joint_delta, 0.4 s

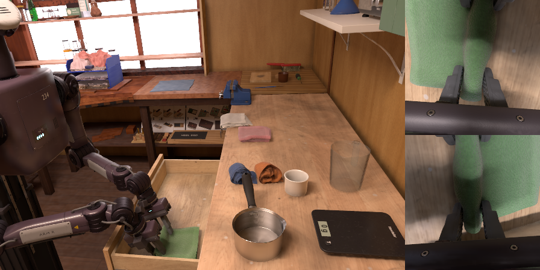R joints -9 5 -25 101 5 -67 -70, 453 -67 750, 39 13 -91, 92 -2 39, 24. L joints -3 6 -34 98 6 -67 -65, 457 24 752, 39 -14 -91, -92 2 -39, 26. Torso joints 753. Base. Camera 746 -791 1514, -14 90 -42, 99 12 -7

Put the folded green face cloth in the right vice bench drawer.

R503470528517474415495502 L494463539514464420492499 B500500500
